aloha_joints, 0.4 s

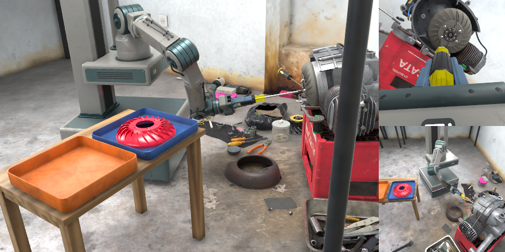R joints 42 98 25 111 -53 -99 -81, 561 -13 336, 98 12 18, -3 -74 67, 31. Torso joints 125. Base. Camera 746 -1589 952, -25 87 -42, 97 25 -6
[0.729, 1.710, 0.433, 1.942, -0.922, -1.730, -1.422, 0.28, 0.125, 0.000, 0.000, 0.000]

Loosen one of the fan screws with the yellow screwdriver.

[0.885, 1.791, 0.540, 1.939, -1.049, -1.577, -0.529, 0.19, 0.124, 0.000, 0.000, 0.000]
